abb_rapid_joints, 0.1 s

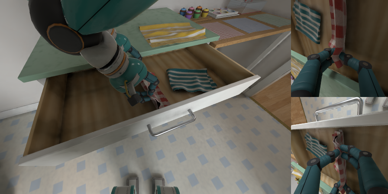R joints 91 8 -103 84 75 -89 -11, 375 -10 781, 19 -45 -87, -30 82 -49, 0, tips 0 -7 142, 12 9 145, -12 10 146. L joints 84 40 -105 82 92 -25 -13, 524 45 771, 22 -43 -87, -27 83 -48, 0, tips 0 6 142, 12 -9 146, -12 -8 145. Torso joints 487. Base. Head 0 54. Camera 181 0 1034, 58 0 -81, 0 -100 0
T_ROB_R: MoveAbsJ [90.5,8.3,-103.0,84.2,75.4,-89.0,-11.1], vmax, fine, tool0;
T_ROB_R: g_MoveTo 0.0;
T_ROB_R: Set_thumb [0.0,-6.5,142.3];
T_ROB_R: Set_index [11.5,8.9,144.9];
T_ROB_R: Set_middle [-11.5,9.8,145.8];
T_ROB_L: MoveAbsJ [83.9,39.5,-104.6,81.7,92.4,-25.3,-13.0], vmax, fine, tool0;
T_ROB_L: g_MoveTo 0.0;
T_ROB_L: Set_thumb [0.0,6.2,142.1];
T_ROB_L: Set_index [11.5,-9.4,145.6];
T_ROB_L: Set_middle [-11.5,-7.7,145.3];
Set_torso [486.9];
Set_base [0.0,0.0,0.0];
Set_head [0.1,54.4];

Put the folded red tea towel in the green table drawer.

T_ROB_R: MoveAbsJ [90.0,5.9,-103.3,81.6,75.5,-89.6,-11.4], vmax, fine, tool0;
T_ROB_R: Set_thumb [0.0,8.5,134.2];
T_ROB_R: Set_index [11.5,-3.3,139.6];
T_ROB_R: Set_middle [-11.5,-4.9,139.3];
T_ROB_L: MoveAbsJ [82.4,40.6,-104.1,82.0,92.5,-23.9,-15.1], vmax, fine, tool0;
T_ROB_L: Set_thumb [0.0,-7.5,134.6];
T_ROB_L: Set_index [11.5,5.0,139.0];
T_ROB_L: Set_middle [-11.5,5.7,139.1];
